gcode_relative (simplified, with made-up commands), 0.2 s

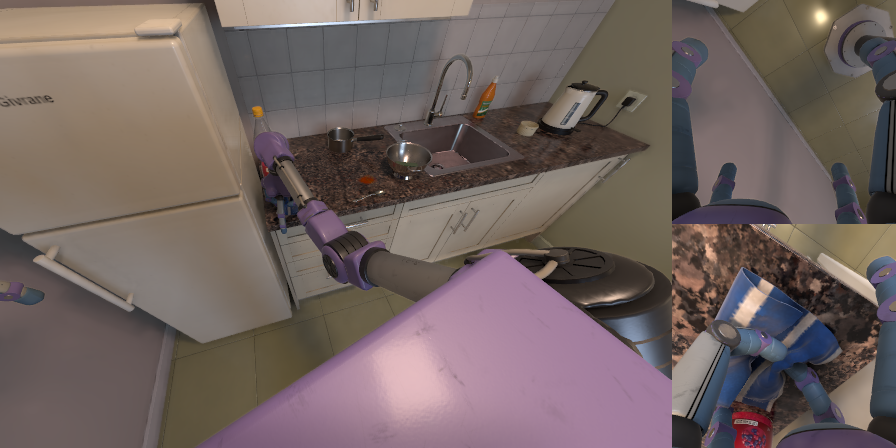R 735 -191 0, 9 -4 -100, 49 87 0, 0, tips 0 -9 162, 116 0 177, 0 9 162, -126 0 173. L 444 406 289, 0 0 -100, 0 -100 0, 195, tips 0 110 179, 110 0 179, 0 -110 179, -110 0 179. Camera 88 -39 617, 57 -33 -75, -50 -87 0

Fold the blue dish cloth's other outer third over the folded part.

T1 G91 G1 X-2.4 Y-0.3 Z6.4 A-1.4 B-2.6 C0.0 S0.0
T2 G91 G1 X0.1 Y0.0 Z0.0
